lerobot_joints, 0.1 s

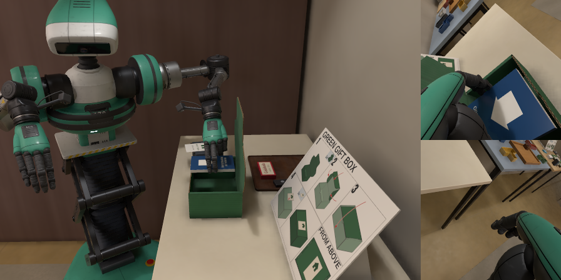R joints 50 54 -21 134 53 -105 47, 449 -217 215, 0 -1 -100, 100 0 0, 96, tips 15 -12 123, 21 106 124, 4 106 125, -13 107 122, -28 104 102. L joints -35 96 41 128 76 -49 17, 465 261 133, 7 6 -100, -87 49 -3, 96, tips 15 10 123, 24 -101 125, 6 -101 125, -10 -43 56, -22 -42 51. Torso joints 217. Base. Camera 1308 -236 626, -79 46 -39, 51 86 -1
{"right_j1.pos": 50.4, "right_j2.pos": 53.8, "right_j3.pos": -20.6, "right_j4.pos": 133.8, "right_j5.pos": 53.5, "right_j6.pos": -104.9, "right_j7.pos": 46.6, "right_grip.pos": 100, "right_thumb_x.pos": 14.9, "right_thumb_y.pos": -12.0, "right_thumb_z.pos": 123.1, "right_index_x.pos": 21.1, "right_index_y.pos": 105.6, "right_index_z.pos": 124.2, "right_middle_x.pos": 3.9, "right_middle_y.pos": 106.3, "right_middle_z.pos": 125.3, "right_ring_x.pos": -12.5, "right_ring_y.pos": 106.7, "right_ring_z.pos": 121.6, "right_little_x.pos": -28.1, "right_little_y.pos": 104.4, "right_little_z.pos": 102.2, "left_j1.pos": -34.6, "left_j2.pos": 95.7, "left_j3.pos": 40.9, "left_j4.pos": 128.0, "left_j5.pos": 76.1, "left_j6.pos": -48.7, "left_j7.pos": 17.3, "left_grip.pos": 100, "left_thumb_x.pos": 15.0, "left_thumb_y.pos": 10.0, "left_thumb_z.pos": 123.5, "left_index_x.pos": 23.7, "left_index_y.pos": -100.9, "left_index_z.pos": 125.3, "left_middle_x.pos": 6.2, "left_middle_y.pos": -100.9, "left_middle_z.pos": 125.3, "left_ring_x.pos": -9.9, "left_ring_y.pos": -43.0, "left_ring_z.pos": 55.6, "left_little_x.pos": -21.7, "left_little_y.pos": -41.5, "left_little_z.pos": 50.8, "t1.pos": 216.5, "forward.pos": 0.0, "left.pos": 0.0, "turn_left.pos": 0.0}

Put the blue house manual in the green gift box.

{"right_j1.pos": 50.5, "right_j2.pos": 53.7, "right_j3.pos": -20.7, "right_j4.pos": 133.8, "right_j5.pos": 53.4, "right_j6.pos": -104.9, "right_j7.pos": 46.6, "right_grip.pos": 100, "right_thumb_x.pos": 14.9, "right_thumb_y.pos": -12.0, "right_thumb_z.pos": 123.1, "right_index_x.pos": 21.1, "right_index_y.pos": 105.6, "right_index_z.pos": 124.3, "right_middle_x.pos": 3.9, "right_middle_y.pos": 106.3, "right_middle_z.pos": 125.3, "right_ring_x.pos": -12.6, "right_ring_y.pos": 106.7, "right_ring_z.pos": 121.6, "right_little_x.pos": -28.1, "right_little_y.pos": 104.3, "right_little_z.pos": 102.2, "left_j1.pos": -35.5, "left_j2.pos": 95.7, "left_j3.pos": 39.9, "left_j4.pos": 127.0, "left_j5.pos": 75.2, "left_j6.pos": -47.0, "left_j7.pos": 16.8, "left_grip.pos": 85, "left_thumb_x.pos": 14.0, "left_thumb_y.pos": -5.0, "left_thumb_z.pos": 126.5, "left_index_x.pos": 23.0, "left_index_y.pos": -91.1, "left_index_z.pos": 127.2, "left_middle_x.pos": 6.1, "left_middle_y.pos": -92.9, "left_middle_z.pos": 125.9, "left_ring_x.pos": -10.1, "left_ring_y.pos": -43.3, "left_ring_z.pos": 55.4, "left_little_x.pos": -21.3, "left_little_y.pos": -41.5, "left_little_z.pos": 50.8, "t1.pos": 216.5, "forward.pos": 0.0, "left.pos": 0.0, "turn_left.pos": 0.0}
